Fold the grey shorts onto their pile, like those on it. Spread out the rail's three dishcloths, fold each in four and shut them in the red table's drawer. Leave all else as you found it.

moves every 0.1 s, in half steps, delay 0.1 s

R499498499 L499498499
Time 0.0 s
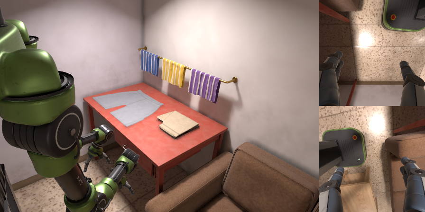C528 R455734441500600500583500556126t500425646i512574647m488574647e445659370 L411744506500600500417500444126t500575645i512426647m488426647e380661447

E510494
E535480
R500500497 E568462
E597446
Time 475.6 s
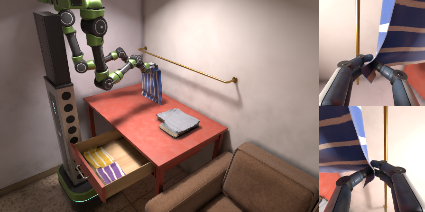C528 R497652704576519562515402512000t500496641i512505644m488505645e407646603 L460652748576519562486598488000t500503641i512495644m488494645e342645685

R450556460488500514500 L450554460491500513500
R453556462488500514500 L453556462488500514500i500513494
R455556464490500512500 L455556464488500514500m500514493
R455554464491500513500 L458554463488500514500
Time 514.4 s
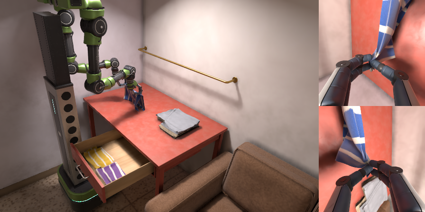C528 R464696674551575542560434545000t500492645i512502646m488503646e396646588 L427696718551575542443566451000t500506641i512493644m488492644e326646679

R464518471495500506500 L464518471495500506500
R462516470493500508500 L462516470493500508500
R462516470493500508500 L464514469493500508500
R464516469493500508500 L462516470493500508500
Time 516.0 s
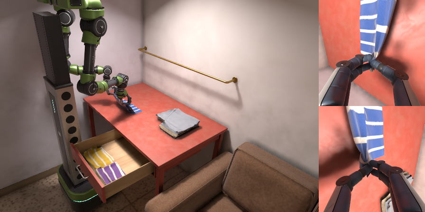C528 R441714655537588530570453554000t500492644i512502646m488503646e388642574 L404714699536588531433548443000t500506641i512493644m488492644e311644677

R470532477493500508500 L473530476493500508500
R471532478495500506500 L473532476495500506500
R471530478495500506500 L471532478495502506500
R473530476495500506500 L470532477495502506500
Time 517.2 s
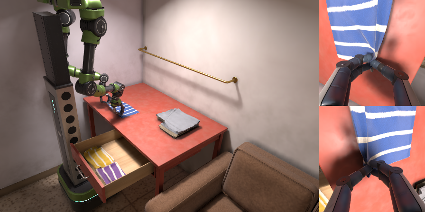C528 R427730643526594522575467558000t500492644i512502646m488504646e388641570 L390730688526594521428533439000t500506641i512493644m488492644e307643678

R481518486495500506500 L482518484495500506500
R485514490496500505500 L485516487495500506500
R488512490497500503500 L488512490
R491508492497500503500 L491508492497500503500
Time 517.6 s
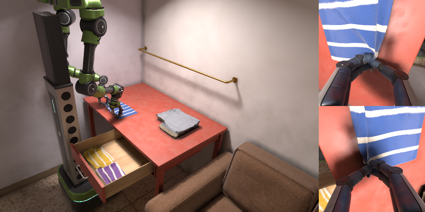C528 R424733641522596519576471559000t500492644i512502646m488504646e388641570 L387733685522596519427529438000t500506641i512493644m488492644e307643678

R492506493 L492506493
L495504496499500502500
hold
hold
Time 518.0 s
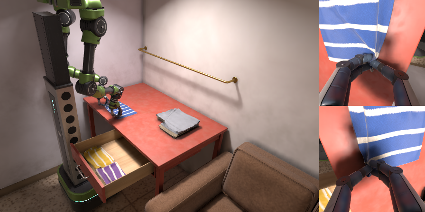C528 R422734640521596518576472559000t500492644i512502646m488504646e388641570 L386734684521596518427528438000t500506641i512493644m488492644e307643678

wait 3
R500502500
L500500503
hold
R500500500 L500500500
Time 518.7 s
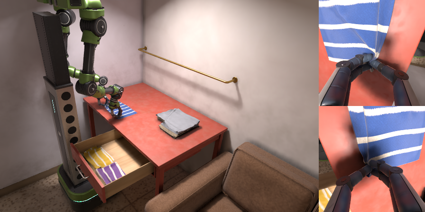C528 R423734640521596518576472559000t500492644i512502646m488504646e388641570 L386734685521596518427527438000t500506641i512493644m488492644e307643678

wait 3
Rt500521488i500483491m500485491 Lt500486493i500512495m500511496
Rt500510494i500495496m500495496 Lt500496497i500504498m500503498
Rt500493500i500512500m500511500 Lt500511502i500491501m500491501
Rt500483501i500520501m500519501 Lt500519504i500484503m500485503
Rt500481502i500521501m500521501 Lt500520504i500483502m500484503
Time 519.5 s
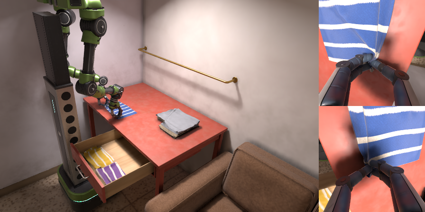C528 R423734640521596518576472559000t500492643i512505645m488506645e388641570 L386734684521596518427527438000t500507641i512492644m488491644e308643678

Rt500484502i500514501m500513501 Lt500512503i500489502m500490502
Rt500494500i500506500 Lt500504500i500496500
Rt500499500 Lm500499500
R498500499t500502500
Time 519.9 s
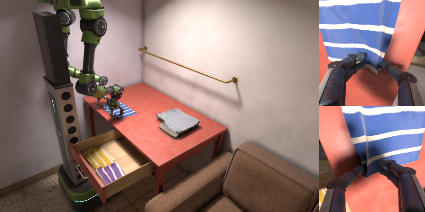C528 R423734640521596518576472559034t500473645i512524646m488524646e388641570 L386734684521596518427527438032t500525645i512476646m488476647e308643678

R494502495 L494500495
R491502492 L491502492
R489500491 L488500492
R490498494 L492500493
R491498495 L494498495
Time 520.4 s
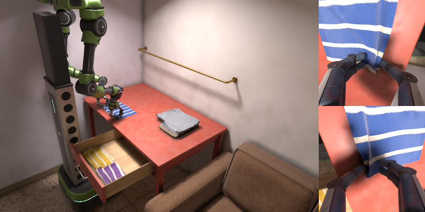C528 R421734639521596518576472559032t500475645i512524646m488524646e388641568 L384734683521596518427527438032t500525645i512476646m488476647e306643678

R494498495 L494498495
R494498495 L494496495
R494498495 L494498495
L495498496
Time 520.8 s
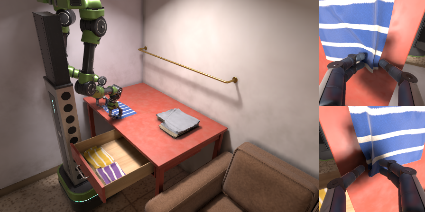C528 R420734638521596518576472559032t500475645i512524646m488524646e388640567 L384734683521596518427527438032t500525645i512476646m488476647e305643679

R494498495499498502500t500494500i500506500m500506500 L494498495t500506500i500494500m500494500
R489496491497496503500 L488496490499500502500
R485490487496494502500 L481494486497502503500
R485482487i500502500 L479484485499502502500
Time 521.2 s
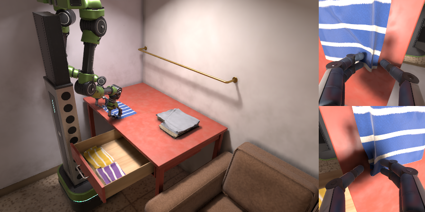C528 R419734637520596517576473560040t500471646i512528647m488528646e388640567 L383734682521596517426527438040t500529645i512473646m488472647e304643679

R486472488500498497500 L485476487501502498500
R491468492504500495500 L491468492503500497500
R496464499505500494500 L495464496504500495500
R500464500505500494500 L498462499504500495500
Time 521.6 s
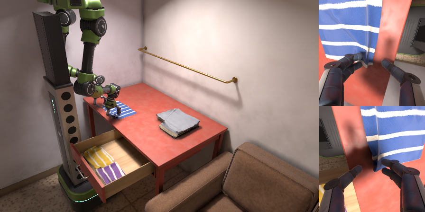C528 R417730635521596517574473561044t500469645i512530647m488530646e388639562 L380730679521596517426527439044t500531645i512470646m488470647e300641680

R502464501504500495500 L502464501504500495500
R503468503503500497500 L503466503504500495500
R503474503503500497500 L505472504
R503484503 L503482503503500497500
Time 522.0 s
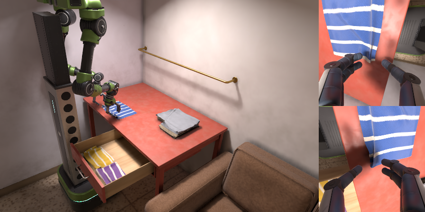C528 R417723635524595520573469561044t500469645i512530647m488530646e387637559 L380723679524595520427531439044t500531645i512470646m488470647e297640681

hold
hold
hold
R509496508502504501500t500499500i500501500m500501500 L501498498497494500500t500501500i500499500m500499500
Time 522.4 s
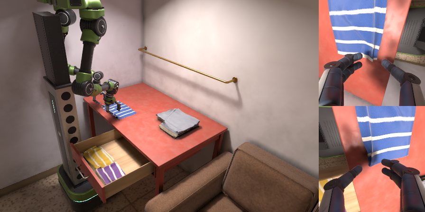C528 R417721635525595520573468560044t500469645i512530647m488530646e387637558 L380721680525595521427533440044t500531645i512470646m488470647e296640681

R520492517503512503500 L504494498496486499500
R534488532506522505500 L510490498493476499500
R546486542506532508500 L514488496489468498500i500499500
R552484550508538509500 L518486494487460497500
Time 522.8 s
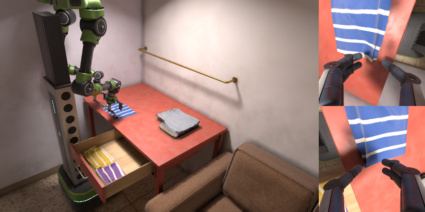C528 R421720639524595521579468553045t500468645i512531647m488531646e386638561 L381720679523595520434531432045t500532645i512470646m488470647e296640680

R552484553508540509500 L521486491487458497500
R548486555508540509500 L522488490487456497500
R546490553509540511500 L522492490486456498500
R544492553511540509500 L522494487486456498500
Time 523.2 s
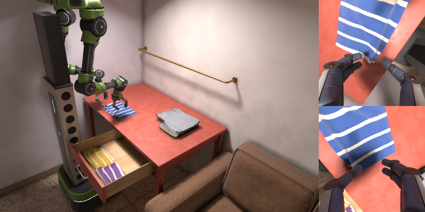C528 R430717648524595519591471531045t500468645i512531647m488531646e386641572 L385718678520596518454526415046t500532645i512469646m488469647e298640679

R539494552509540511500 L520496486486458498500
R532496551506542511500 L519496484487460497500
R528498550502542513500 L516498485487460497500
R521500552501542514500 L517498483489460501500
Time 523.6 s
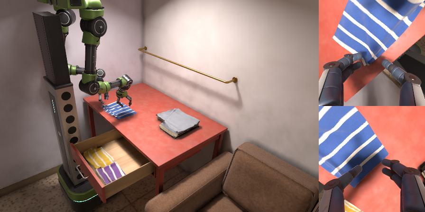C528 R437717658522596518597477505045t500468645i512531647m488531646e390644581 L388717676517597515478518404046t500532645i512469646m488469647e299641678

R515502556500542516500 L517500483490458502500
R509504560498542517500 L518502482489458504500
R505506562498542517500 L518504482489458504500
R500506561498542517500 L520506480489458504500
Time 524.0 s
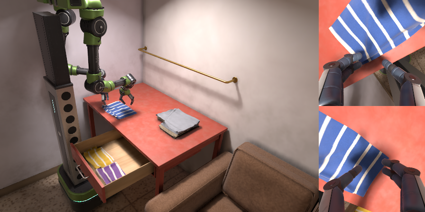C528 R440717668516598512597486480045t500468645i512531647m488531646e396646589 L392718673512599512503512401046t500532645i512469646m488469647e300641678

R494506559498544514500 L520506477490458505500
R490506552498544514500 L520508477490458505500
R486508546498544514500 L520510477490458505500
R483510541498542514500 L521512476490458502500
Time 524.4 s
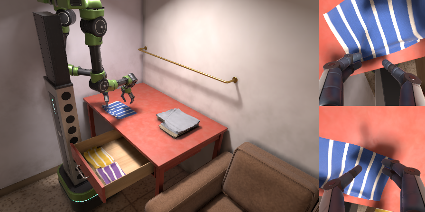C528 R438719679509599506587495452045t500468645i512531647m488531646e402646597 L396719668505600508532506405046t500532645i512469646m488469647e304642680

R480512538497542513500 L522510474490458502500
R479512537497542510500 L522512474490458502500
R480514533495542509500 L521512476490460505500
R481512526496534507500 L517510477492468503500
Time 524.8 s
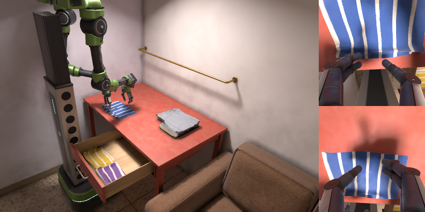C528 R435721685503600502574499433045t500468645i512531647m488531646e404646600 L399721665502600503552502415046t500532645i512469646m488469647e305643681

R486508517498524506500 L512508484493476502500
R492504509500514503500
L501502496
hold
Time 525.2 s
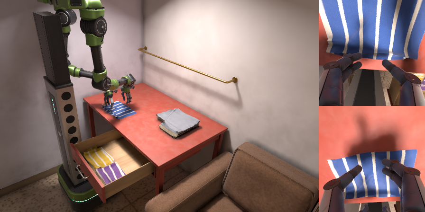C528 R433723688500600500564500423045t500468645i512531647m488531646e404646601 L401723662500600500563500423046t500532645i512469646m488469647e307643682

hold
R498498499
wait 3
R497498497
hold
hold
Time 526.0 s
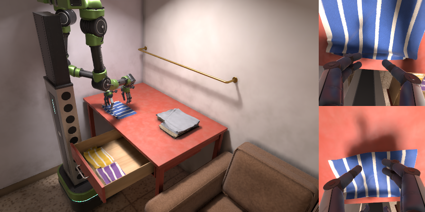C528 R433723688500600500564500423045t500468645i512531647m488531646e404646601 L401723662500600500563500423046t500532645i512469646m488469647e307643682

hold
R497502497 L498502499
R495506496 L497506497
R494512495500498500500 L498512496500498500500
R491516495 L498516496
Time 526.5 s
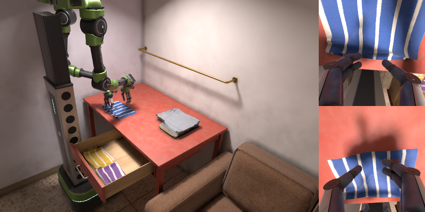C528 R433723688500600500564500423045t500468645i512531647m488531646e404646601 L401723662500600500564500423046t500532645i512469646m488469647e307643682

R490522494 L498522496
R488526492500498500500 L498528496501498498500
R488530492 L498532496
R490534494500498500500 L498536496500498500500
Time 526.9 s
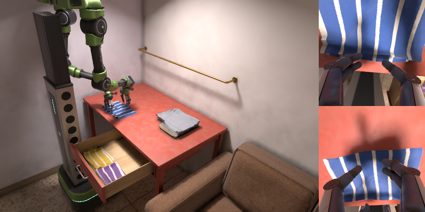C528 R431728687500600500565500424045t500468645i512531647m488531646e404646601 L401728661500600500565500424046t500532645i512469646m488469647e308644682

R494534495 L500534497500498500500
R495532496500498500500 L498532499
R497528497 L498528499
R498524499 L498524499
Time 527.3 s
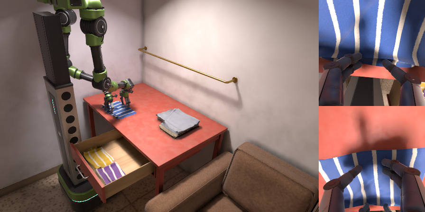C528 R430734686500600500565500424045t500468645i512531647m488531646e405646602 L401734661500600500565500424046t500532645i512469646m488469647e310644682

R498518499 L498516499
R498512499 L498512499
hold
Rt500499500
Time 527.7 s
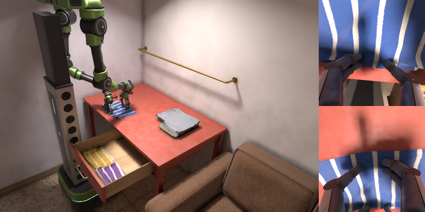C528 R430736686500600500566500425045t500469645i512531646m488531646e405646603 L401736661500600500565500424046t500532645i512469646m488469646e312644682

Rt500502500i500499500m500498500 Lt500498500i500502500m500502500
Rt500507498i500495499m500495499 Lt500491498i500507499m500507499
Rt500512498i500491499m500491499 Lt500485496i500512498m500512498
Rt500512497i500491498m500491498 Lt500485496i500513498m500513498
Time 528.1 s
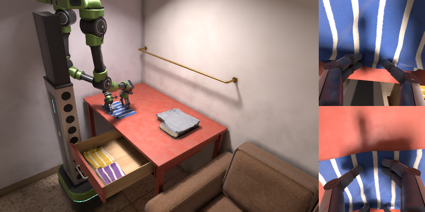C528 R430736686500600500566500425040t500472644i512529646m488529646e405646603 L401736661500600501565501424038t500527644i512472645m488472645e312644682

Rt500512497i500489498m500489498 Lt500488497i500511498m500511498
Rt500507498i500493499m500493499 Lt500495500i500506500m500506500
Rt500501501i500497501m500497501 Lt500500502i500502501m500502501
Rt500498502 Lt500503503m500500502
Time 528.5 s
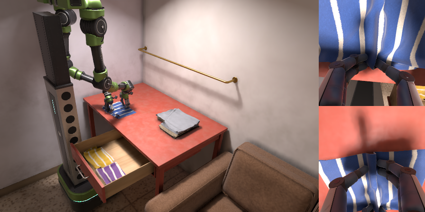C528 R430737686500600500566500425018t500484642i512519644m488519644e405646603 L401737661500600500565500424015t500515642i512482644m488483644e312644682

Rt500497502m500501501 Lt500503502i500499501m500499501
Rt500495502i500503502m500503501 Lt500506502i500496502m500496502
Rt500492502i500506502m500506502 Lt500508502i500493502m500492502
Rt500491502i500507502m500506502 Lt500509502i500492502m500491502
Rt500491502i500507502m500506502 Lt500508501i500491502m500490502
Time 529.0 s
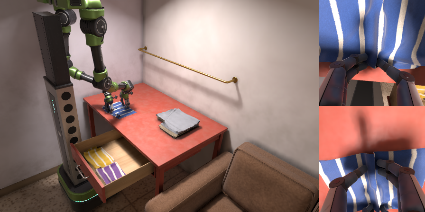C528 R430736686500600500566500425023t500480644i512520645m488521645e405646603 L401737661500600500565500424022t500521644i512481645m488482645e312644682

R500504497t500493501i500507501m500506501 Lt500507501i500492502m500491502
Rt500494501i500507501m500506501 Li500492502m500492502
Rt500495501i500506501m500506501 Lm500492502
Rt500501500i500499500m500499500 Lt500499500i500499501m500499501
